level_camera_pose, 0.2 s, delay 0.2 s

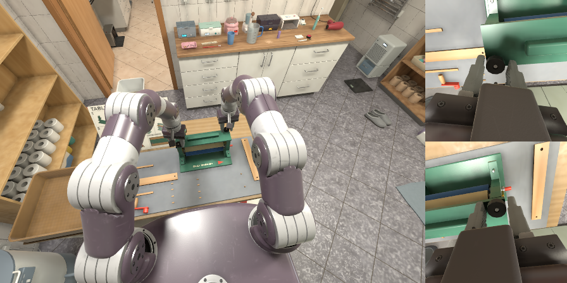R 71 722 563, 0 100 1, 98 0 18, 37. L -165 720 469, 0 100 0, 99 0 -10, 37. Base. Camera 1811, 0 83 56, 100 0 0
R518681391500600501598500518037 L459680367500600500599500490037 B500500500

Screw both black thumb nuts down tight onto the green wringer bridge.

R518681390500600501582499557037 L459680367500600500595500531037
